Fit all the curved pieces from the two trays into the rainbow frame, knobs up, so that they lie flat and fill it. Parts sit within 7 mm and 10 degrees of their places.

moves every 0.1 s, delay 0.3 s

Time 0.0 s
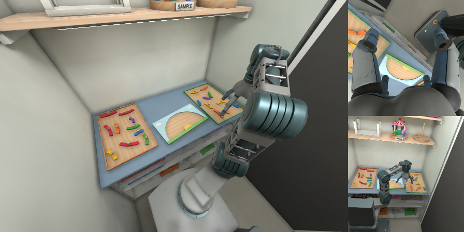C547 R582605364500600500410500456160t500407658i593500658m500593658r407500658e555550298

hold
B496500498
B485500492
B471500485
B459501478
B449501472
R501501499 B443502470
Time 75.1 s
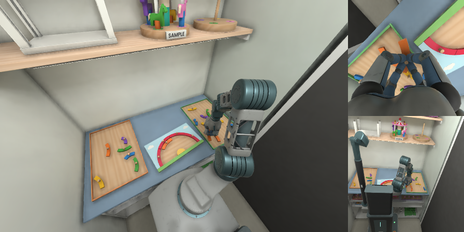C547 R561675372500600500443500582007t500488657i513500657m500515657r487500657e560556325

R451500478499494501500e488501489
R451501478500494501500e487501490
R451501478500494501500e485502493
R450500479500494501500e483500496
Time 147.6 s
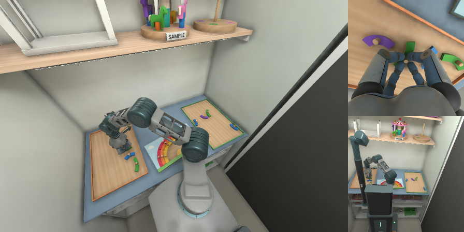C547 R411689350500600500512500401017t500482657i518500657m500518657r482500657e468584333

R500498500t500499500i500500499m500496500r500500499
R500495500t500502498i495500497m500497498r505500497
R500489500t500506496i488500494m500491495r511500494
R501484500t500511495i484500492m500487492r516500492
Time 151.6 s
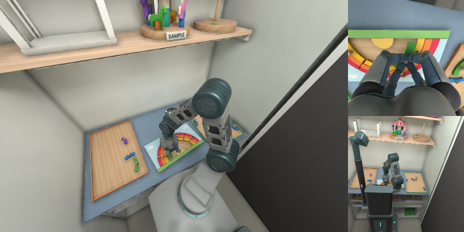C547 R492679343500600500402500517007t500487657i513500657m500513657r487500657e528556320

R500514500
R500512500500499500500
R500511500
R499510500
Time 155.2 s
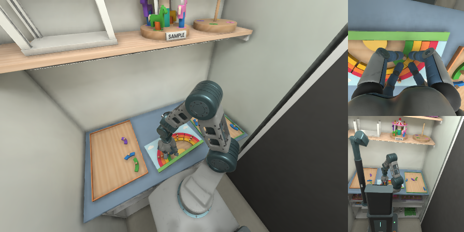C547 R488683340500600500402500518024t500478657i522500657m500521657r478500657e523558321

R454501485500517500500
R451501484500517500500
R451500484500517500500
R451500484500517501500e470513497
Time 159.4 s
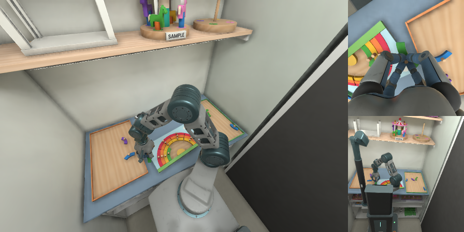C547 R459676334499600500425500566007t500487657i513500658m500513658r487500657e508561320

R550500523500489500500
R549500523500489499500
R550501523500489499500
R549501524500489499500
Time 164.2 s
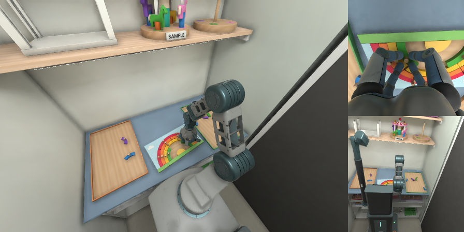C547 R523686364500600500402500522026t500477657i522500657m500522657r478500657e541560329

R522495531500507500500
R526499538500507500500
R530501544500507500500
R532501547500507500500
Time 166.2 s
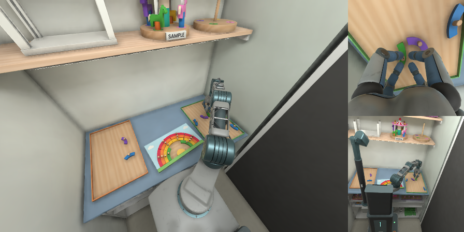C547 R577681440500600499423500563024t500478657i522500657m500522657r478500657e560600373

hold
hold
hold
hold
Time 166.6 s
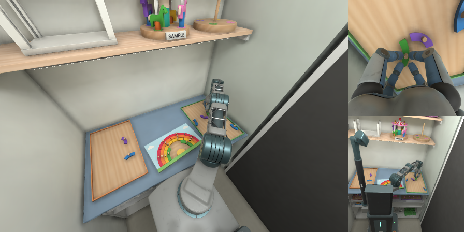C547 R578683443500600500424500565024t500478657i522500657m500522657r478500657e560604374

R500507500
R500513501
R500514501
R499511501t500504500i495500500m500496500r504500500
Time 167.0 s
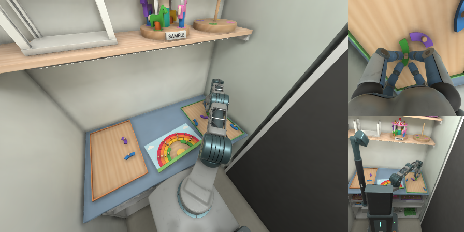C547 R578683443500600500424500565024t500478657i522500657m500522657r478500657e560604374

R500508500
R500506500500501500500t500504500i495500500m500496500r504500500
Rt500505500i495500500m500496500r505500500
Ri495500500m500496500
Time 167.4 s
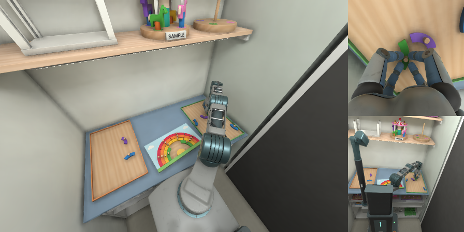C547 R578688443500600500424500565021t500480657i520500657m500520657r480500657e560607375

Rt500505500i495500500m500496500r505500500
Rt500505500i495500500m500496500r505500500
R500498500t500501500i499500500m500499500r501500500
R500495499t500503497i493500496m500493496r507500496
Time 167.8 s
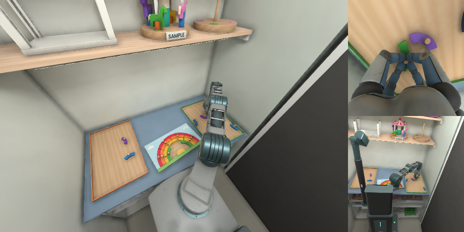C547 R578689443500600500425500566011t500485657i515500658m500516657r484500657e560608375

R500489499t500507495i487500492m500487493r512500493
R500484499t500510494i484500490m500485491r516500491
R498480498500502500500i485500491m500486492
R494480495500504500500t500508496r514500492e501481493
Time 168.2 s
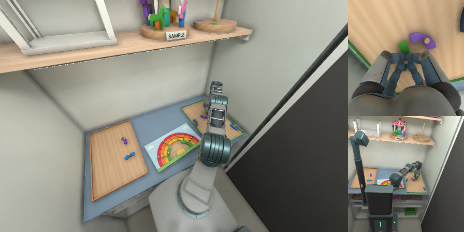C547 R578687443500600500425500566009t500487657i513500658m500514657r486500658e560607375

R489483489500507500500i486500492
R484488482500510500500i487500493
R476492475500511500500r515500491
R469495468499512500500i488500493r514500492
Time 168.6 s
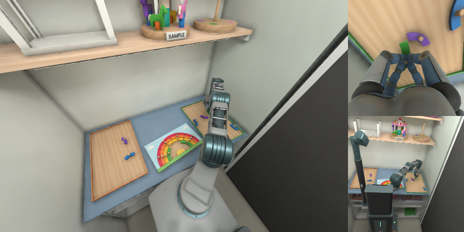C547 R577680442500600500427500568007t500488656i512500657m500514657r486500657e560601373

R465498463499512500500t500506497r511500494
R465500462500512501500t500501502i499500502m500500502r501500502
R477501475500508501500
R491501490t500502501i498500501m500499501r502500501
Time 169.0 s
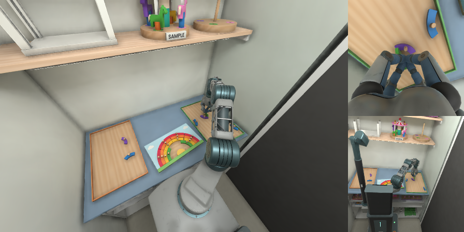C547 R566676431501600500440500580002t500490655i510500655m500511655r489500655e558586365

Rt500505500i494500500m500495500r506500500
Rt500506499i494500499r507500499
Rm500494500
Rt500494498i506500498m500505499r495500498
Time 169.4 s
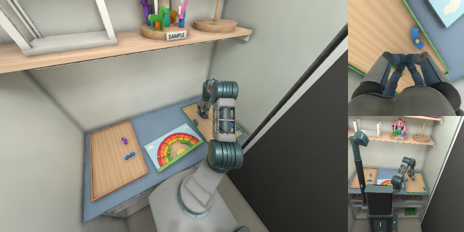C547 R558676422500600501448499585005t500489658i511500658m500513658r488500658e554576358

R502500502500497500500t500483500i516500498m500515499r485500498
R505500506500494500500t500483500i515500498m500514498
R510501511500491500500t500490499r489500499
R516501517500489500500
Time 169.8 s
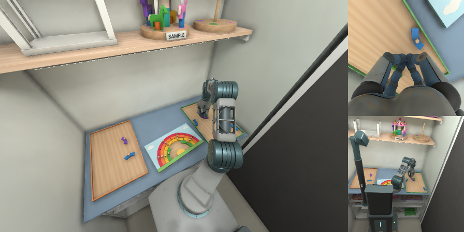C547 R558676422500600500447500585008t500487658i513500659m500513659r487500659e554577359

R522501523500487500500t500500499
R526500528500486500500
R527501529500486500500
R525501528500486500500
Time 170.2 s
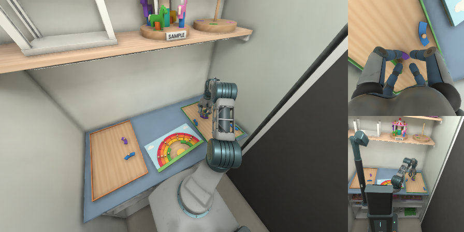C547 R563676428500600500436500577033t500474657i526500658m500526657r474500657e556580362

R521501522500487499500
R515501517501489499500
R509503510501492499500
R505505505501496500500
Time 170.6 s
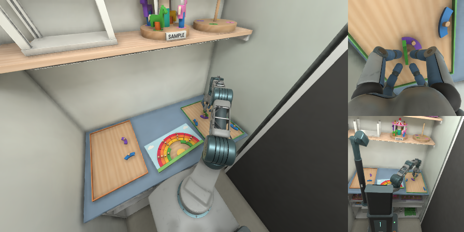C547 R574676439499600499422500562034t500473658i526500658m500526657r474500657e559593370

R501504502500498500500
R500502501
R500501501
hold
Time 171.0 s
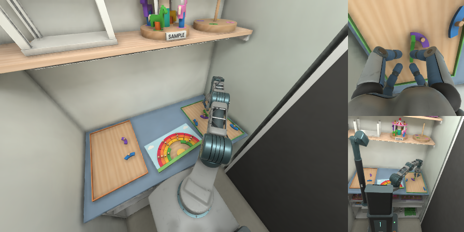C547 R578678443500600500416500554034t500473658i526500658m500526657r474500657e560601374

hold
hold
R498501501501501496500
R497503502502502492500
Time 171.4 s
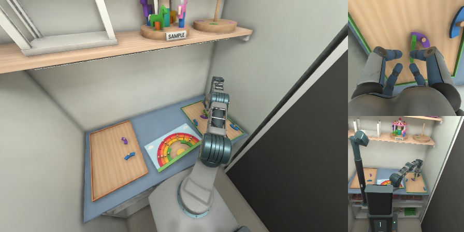C547 R578678443500600500415500553034t500473658i526500658m500526657r474500657e560603374

R496507502502501491500
R498512502502501492500
R500514502501501494500
R499512501
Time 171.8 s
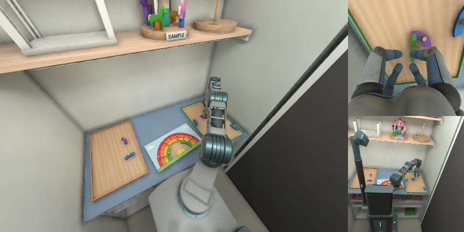C547 R577679444506600501417505555034t500473658i526500658m500526657r474500657e557601374

R499507500
R500503500500500499500
R500501500
hold
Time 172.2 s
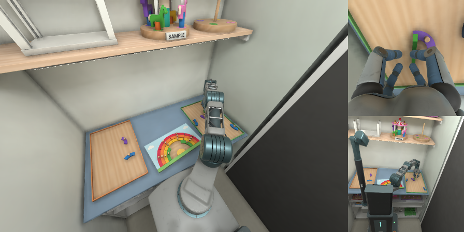C547 R577684444513599502418509556034t500473658i526500658m500526657r474500657e553601375

hold
hold
R500502500
R500503500
R500503500
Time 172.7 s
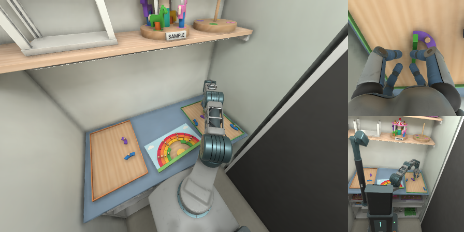C547 R577684444514599502418510556034t500473658i526500658m500526657r474500657e552601375

R500502500
R500502500
R500503500
R500503500
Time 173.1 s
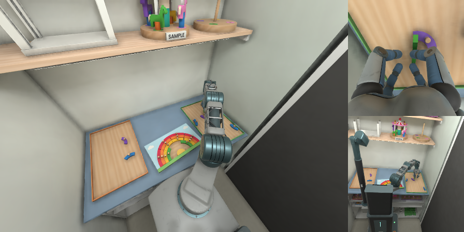C547 R577685444514599502418510556034t500473658i526500658m500526657r474500657e553602375

R499504500
R500500500
Rm500502501
hold
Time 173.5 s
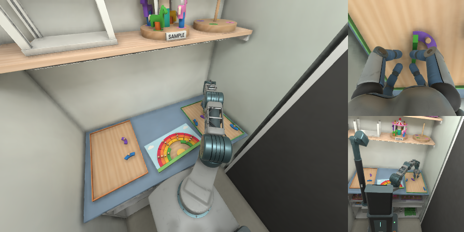C547 R577686444514599503418510556033t500473658i526500657m500525657r474500657e553602376

hold
hold
hold
R501501500
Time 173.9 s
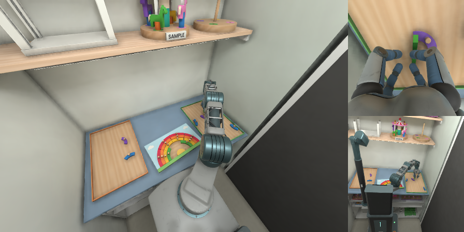C547 R577685444514599502418510556034t500473658i526500657m500526657r474500657e553602376

R503502501501500500500
R504502501
R505502501
R505503501
R505503501
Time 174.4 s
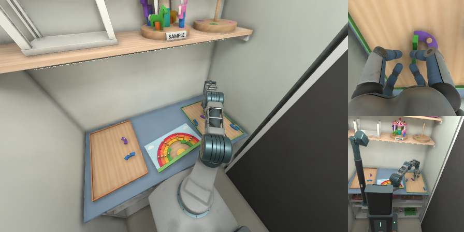C547 R578685445514599503418510556033t500473658i526500657m500526657r474500657e553602375

R505504500m500502501
R504504501
R504504501i502500501
R504504501m500503501
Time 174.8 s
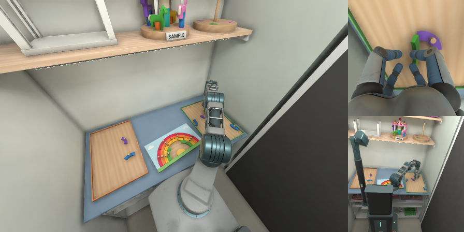C547 R580686445514599503418509556033t500473658i526500657m500526657r474500657e554603376

R504504500
R503504500i503500501
R502502500
R501499500m500501500
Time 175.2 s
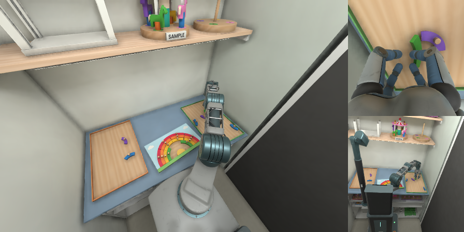C547 R582687445514599503418509556033t500473658i525500657m500526657r474500657e554605376

R500494500m500499500
R500491500i499500500
R500490500
R500490499t500505500i494500500m500494500r505500500
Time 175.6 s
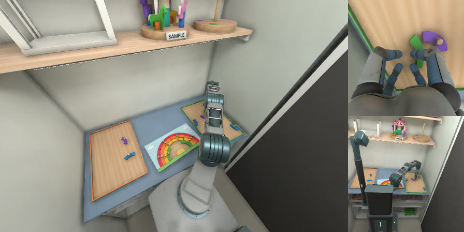C547 R583687445514599503418510556035t500473658i528500658m500528658r474500657e555606376

R497493497499498502500t500503499i496500498m500496498r503500499
R494497495498495505500t500506497i491500496m500490496r509500496
R492500492498492507500t500502499i497500499m500497499r502500499
R491500491498491508500t500504499i493500498m500493498r506500498
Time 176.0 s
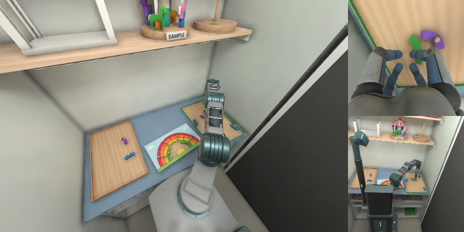C547 R583683445514599503418510556033t500474658i526500658m500526658r474500657e554603376

R491500492498492507500t500506498i490500496m500490496r509500496
R492501494499494506500t500499502i502500502m500502502r499500502
Rt500499501i500500501m500500501r500500501
Rt500495502i507500503m500507503r493500503
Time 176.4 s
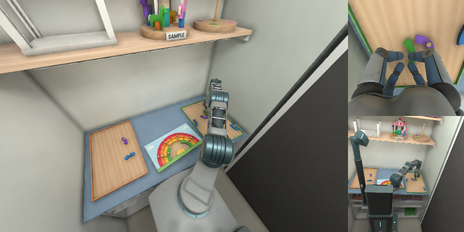C546 R579682442504600501411503546019t500480656i518500655m500518655r481500655e558600374

Rt500498501i504500502r496500502
hold
R500500499m500502501
hold
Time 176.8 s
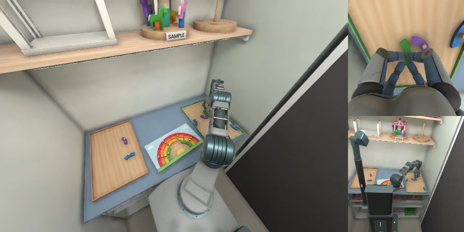C547 R577682441500600501409500542021t500479657i519500656m500518656r481500656e560599372

hold
R497504500499494500500
R495507500499488500500
R495509500500488500500
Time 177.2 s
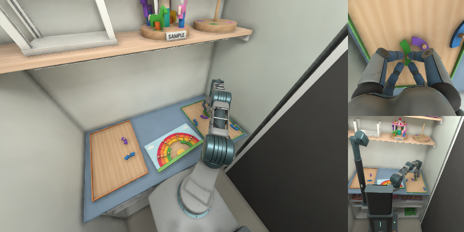C547 R577682441500600501409500542024t500478658i521500657m500521657r478500657e561599372

R497510500501491500500
R498511500
R498511500t500505500i495500500m500495500r505500500
R499508500
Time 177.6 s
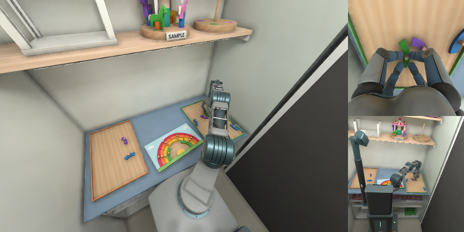C547 R576685440500600500404500530024t500478658i521500657m500521657r478500657e560600373

R500505500t500506500i495500500m500495500r505500500
Rt500506500i495500500m500495500r505500500
R500501500t500506500i495500500m500495500r505500500
Rt500506500i495500500m500495500r505500500
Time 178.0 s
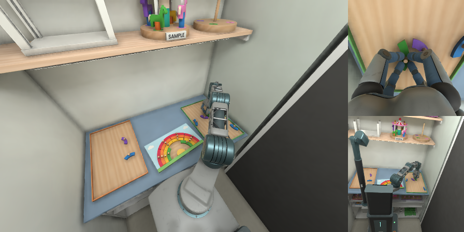C547 R575689441500600501404500527016t500482658i517500658m500518658r482500658e560602373

Rt500502499i498500499m500498499r501500499
R500499500t500505497i493500496m500492496r507500496
R500496500t500509494i487500492m500486492r513500492e502501498
R500489500t500511494i484500491m500483491r516500491
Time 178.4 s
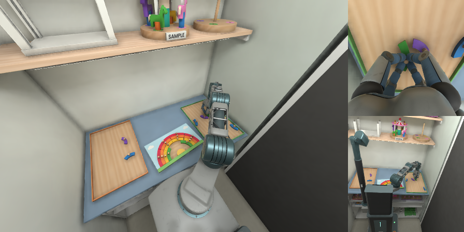C547 R575689441500600501404500527009t500487659i514500658m500515659r485500658e560602373

R500483499i485500492m500484491r515500492
R498480498500502500500
R495480495499506500500i486500492
R490483489499511500500
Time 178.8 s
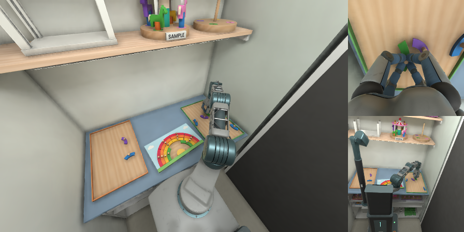C547 R575686441500600501404500527007t500488657i513500657m500514658r487500657e560601372

R484487483500514500500
R477492475500516500500
R471496469500517500500
R466499465500518500500
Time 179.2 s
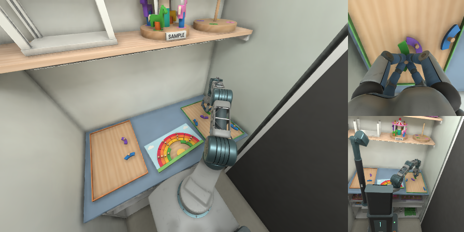C547 R572678437500600500407500538007t500488657i513500657m500514658r487500657e559594370

R465500463499518501500
R464500461499517501500e489476476
R464501461499517501500
R464501461499518500500
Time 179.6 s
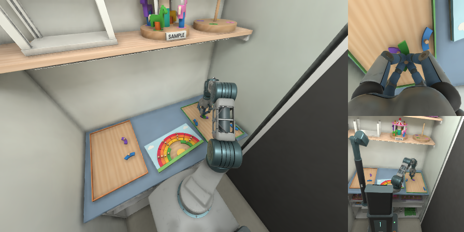C547 R560676425501600501420500560007t500488657i513500657m500514658r487500657e555580361

R464501462499518500500
R464501462499517501500
R464500462500517501500
R464500462500518500500
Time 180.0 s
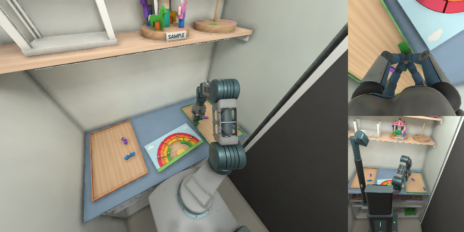C547 R544677408501600501438500578007t500488657i513500657m500514658r487500657e550570351

R463501462499518500500
R464501462499518501500e487491481
R464501462499518501500
R464500462499518501500
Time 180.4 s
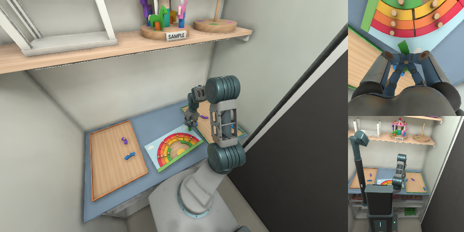C547 R529677392501600501460499591007t500488657i513500657m500514658r487500657e543562342

R464500463499517500500
R467501465500517500500
R470501468500518500500
R475502474499517501500
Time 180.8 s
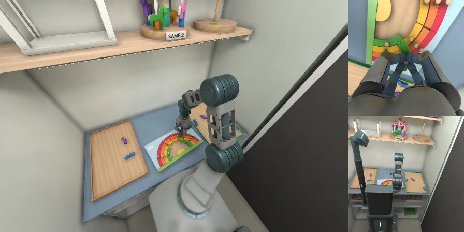C547 R514677376500600501484499599007t500488657i513500657m500514658r487500657e537558334

R481504481499515501500
R489506488500511500500
R494507493500507500500
R497505498
